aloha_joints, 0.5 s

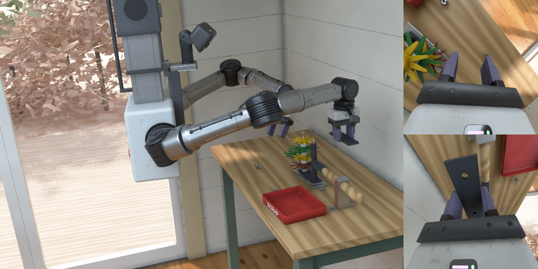R joints 114 22 -117 56 -62 88 -72, 672 -221 235, 0 1 -100, -98 -18 0, 39. L joints 108 31 -112 92 144 -73 91, 494 79 162, -43 -44 -79, -71 70 0, 48. Torso joints 533. Base. Camera 113 -1828 868, 4 94 -33, 99 -7 -10
[1.885, 0.539, -1.962, 1.597, 2.516, -1.271, 1.589, 0.51, 1.987, 0.391, -2.048, 0.983, -1.075, 1.544, -1.257, 0.42, 0.533, 0.000, 0.000, 0.000]

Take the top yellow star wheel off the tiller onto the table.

[1.706, 0.632, -1.713, 1.581, 2.476, -0.944, 2.036, 0.51, 1.977, 0.392, -2.052, 0.943, -1.081, 1.551, -1.295, 0.31, 0.534, 0.000, 0.000, 0.000]
